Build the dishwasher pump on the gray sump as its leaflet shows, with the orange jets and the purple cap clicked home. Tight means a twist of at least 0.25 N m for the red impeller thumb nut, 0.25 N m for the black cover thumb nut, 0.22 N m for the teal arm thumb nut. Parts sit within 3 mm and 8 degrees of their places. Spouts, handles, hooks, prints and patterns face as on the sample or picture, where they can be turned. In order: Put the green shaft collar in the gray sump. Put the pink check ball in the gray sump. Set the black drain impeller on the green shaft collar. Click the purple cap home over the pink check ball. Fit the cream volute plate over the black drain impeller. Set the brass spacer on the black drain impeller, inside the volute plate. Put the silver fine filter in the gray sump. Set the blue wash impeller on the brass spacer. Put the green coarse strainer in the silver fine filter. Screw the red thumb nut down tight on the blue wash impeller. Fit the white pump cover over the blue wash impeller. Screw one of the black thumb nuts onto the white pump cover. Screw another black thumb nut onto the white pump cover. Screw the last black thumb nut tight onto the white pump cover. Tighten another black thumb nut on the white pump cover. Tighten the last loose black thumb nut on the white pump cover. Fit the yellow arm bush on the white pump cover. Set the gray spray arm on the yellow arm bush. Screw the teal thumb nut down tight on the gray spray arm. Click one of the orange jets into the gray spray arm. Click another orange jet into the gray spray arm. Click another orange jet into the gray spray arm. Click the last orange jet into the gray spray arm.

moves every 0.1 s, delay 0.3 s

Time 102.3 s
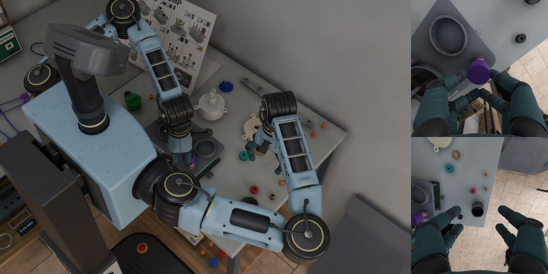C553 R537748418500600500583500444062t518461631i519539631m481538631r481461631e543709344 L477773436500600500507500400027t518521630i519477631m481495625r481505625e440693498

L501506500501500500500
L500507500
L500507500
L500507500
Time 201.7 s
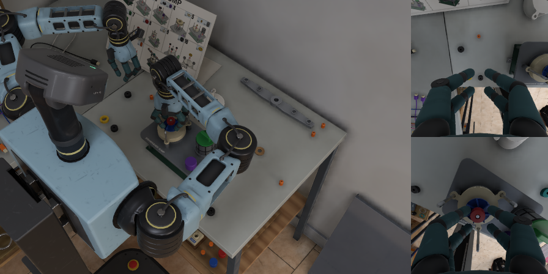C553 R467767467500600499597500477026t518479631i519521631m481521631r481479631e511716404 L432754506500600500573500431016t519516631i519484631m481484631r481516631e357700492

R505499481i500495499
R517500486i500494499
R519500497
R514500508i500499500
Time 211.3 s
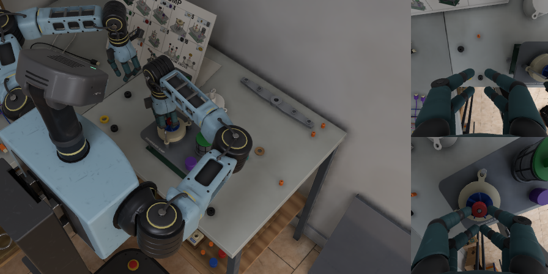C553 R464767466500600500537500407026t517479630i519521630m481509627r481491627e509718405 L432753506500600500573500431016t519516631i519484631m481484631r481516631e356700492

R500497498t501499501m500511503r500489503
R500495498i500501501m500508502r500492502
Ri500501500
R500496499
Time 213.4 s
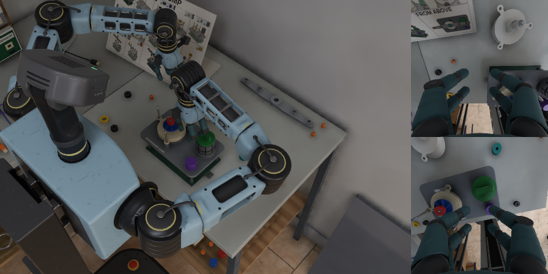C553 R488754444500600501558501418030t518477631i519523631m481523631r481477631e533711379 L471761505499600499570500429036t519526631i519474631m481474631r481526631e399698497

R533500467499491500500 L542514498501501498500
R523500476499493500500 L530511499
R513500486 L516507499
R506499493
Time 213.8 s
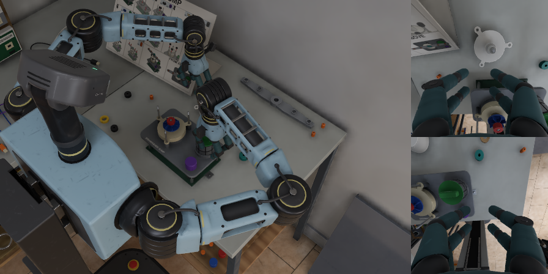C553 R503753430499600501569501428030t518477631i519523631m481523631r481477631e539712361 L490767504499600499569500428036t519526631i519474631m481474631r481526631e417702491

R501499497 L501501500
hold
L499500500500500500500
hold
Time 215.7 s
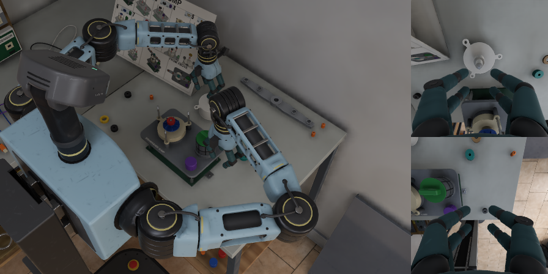C553 R507753425499600500572500431030t518477631i519523631m481523631r481477631e539712357 L497772504500600500569500427036t519526631i519474631m481474631r481526631e422706488

L499520499
L499521499
L499520499
L498518499
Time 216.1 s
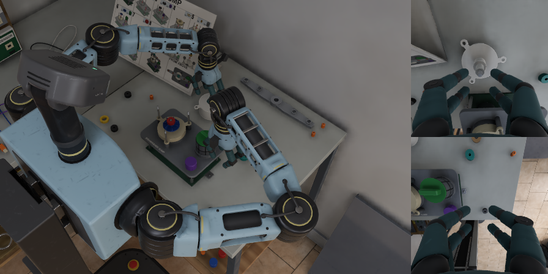C553 R507753425499600500572500431030t518477631i519523631m481523631r481477631e539712357 L497779504500600500569500427036t519526631i519474631m481474631r481526631e423709487

L498513499
hold
hold
Lt500495500i500506500m500506500r500494500
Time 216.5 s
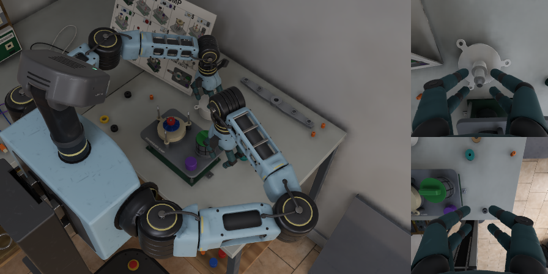C553 R507753425499600500572500431030t518477631i519523631m481523631r481477631e539712357 L497785504500600500569500427036t519526631i519474631m481474631r481526631e424712487

Lt500498500i500502500m500502500r500498500
Lt500494499i500510498m500510498r500490498
Lt500496500i500505500m500505500r500495500
hold
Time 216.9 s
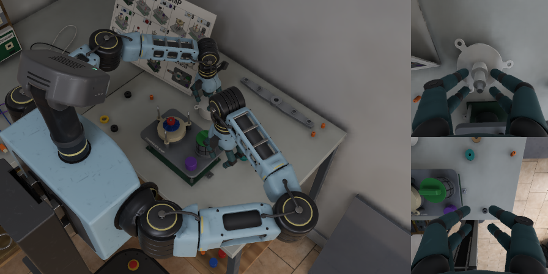C553 R507753425499600500572500431030t518477631i519523631m481523631r481477631e539712357 L497786504500600500569500427031t519524631i519476631m481476631r481524631e424713487

Lt500502501i500498501m500503501r500497501
Lm500504500r500496500
Lt500494498i500510497m500507497r500492497
Lt500487496i500519493m500515494r500485494
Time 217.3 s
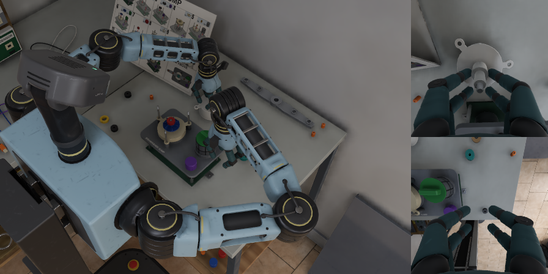C553 R507753425499600500572500431030t518477631i519523631m481523631r481477631e539712357 L497786504500600500569500427025t519521631i519479631m481482631r481518631e424713487

Lt500483494i500525490m500519491r500480491
Li500523490r500485493
Li500524490m500510495
hold
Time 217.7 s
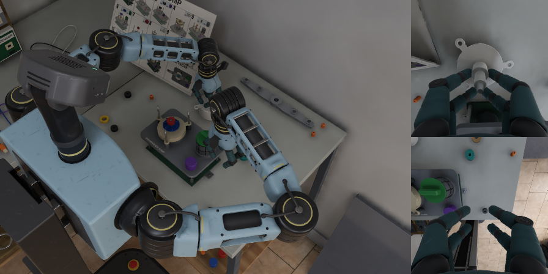C553 R507753425499600500572500431030t518477631i519523631m481523631r481477631e539712357 L497786504500600500569500427022t519519630i519482631m481494627r481506627e424713487

hold
R499491499 L498489499e502491500
R499482499 L497477497500499500500e498485502
R498470499 L495461493500496500500
R498464499 L491449488500493500500
R498466499 L488440483500490500500
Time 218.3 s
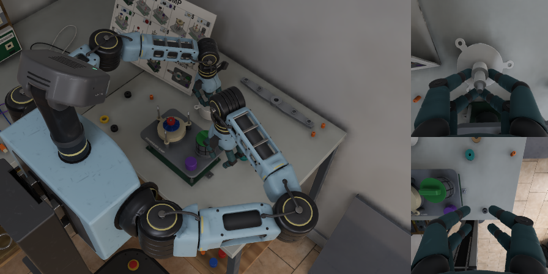C553 R507752425499600500572500431030t518477631i519523631m481523631r481477631e539711357 L497785504500600500569500427021t519519630i519482631m481494627r481505627e424711487

R499472499500499499500 L485435480500487500500
R499483499e499484501 L484432478500486500500
R499491499 L485431477500486500500e483466502
L485432477499486501500
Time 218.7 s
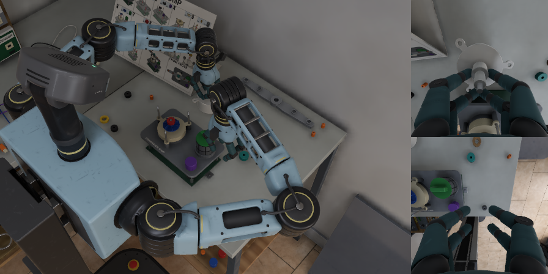C553 R507743425500600500572501431030t518477631i519523631m481523631r481477631e539707358 L495772501500600500573500432021t519519630i519482631m481494627r481505627e420704489

L484435476499486501500
L482446474499484501500
L480459470499481501500
L474476462499476501500
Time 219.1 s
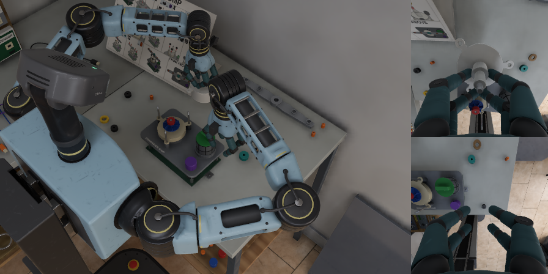C553 R507739425500600500573500432030t518477631i519523631m481523631r481477631e539703358 L490748494501600501584500445021t519519630i519482631m481494627r481505627e412691491

L469489453499470500500
L464498446500466500500e476487502
L462503443500464500500e478487501
L465508448499467501500
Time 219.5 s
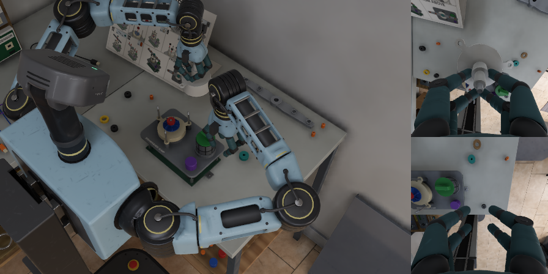C553 R507739425500600500573500432030t518477631i519523631m481523631r481477631e539703358 L484736484500600500593500464021t519519630i519482631m481494627r481505627e406685492

L471514457499473501500
L481526471499481501500
L489535483499489501500
L495536492
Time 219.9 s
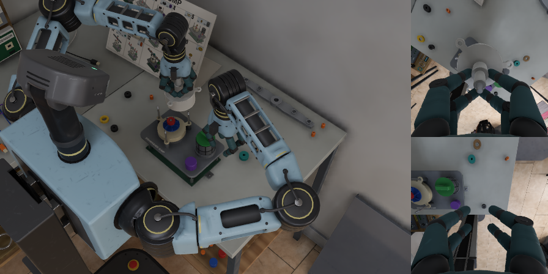C553 R507739425500600500573500432030t518477631i519523631m481523631r481477631e539703358 L474737469501600501600499496021t519519630i519482631m481494627r481505627e400682492

L497531497
L498519498
hold
hold
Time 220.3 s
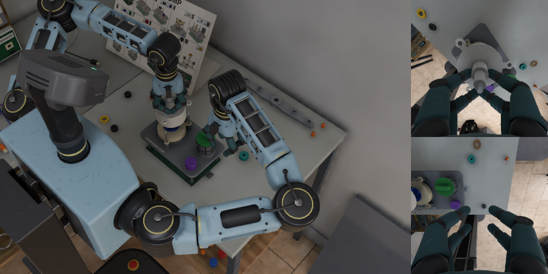C553 R507739425500600500573500431030t518477631i519523631m481523631r481477631e539703358 L469746462500600501599500513021t519519630i519482631m481494627r481505627e399683493

hold
hold
hold
hold
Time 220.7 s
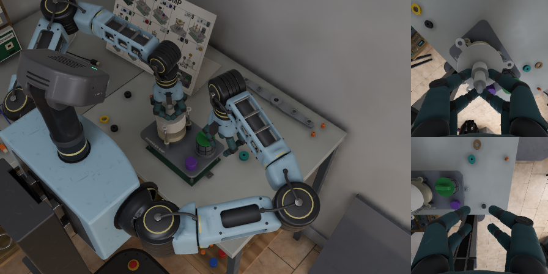C553 R507739425500600500573500432030t518477631i519523631m481523631r481477631e539703358 L469751462500600500599500513021t519519630i519482631m481494627r481505627e400685494

hold
L500499499
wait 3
L499500500
L499502500
L499504501500499500500
L499506502
L499506502
L499506502500499501500
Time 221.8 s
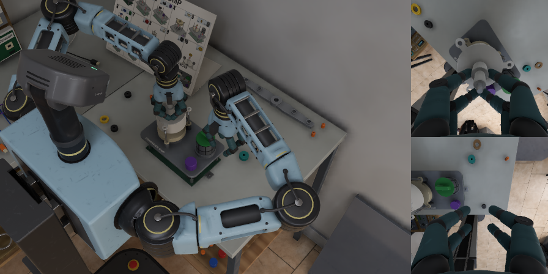C553 R507739425500600500573500432030t518477631i519523631m481523631r481477631e539703358 L469751462500600500599500513021t519519630i519482631m481494627r481505627e400686494

L499506502500498501500
L499507501
L500507500
L499507500
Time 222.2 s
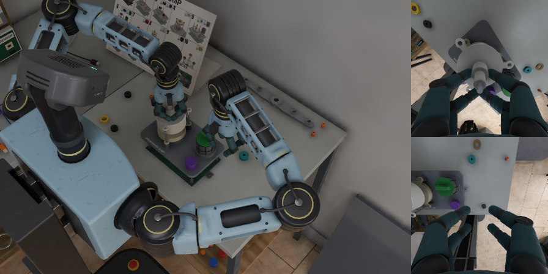C553 R507739425500600500573500432030t518477631i519523631m481523631r481477631e539703358 L469753463499600500599501514021t519519630i519482631m481494627r481505627e400687494

L499507499
L499507499
L500507499
L499507500
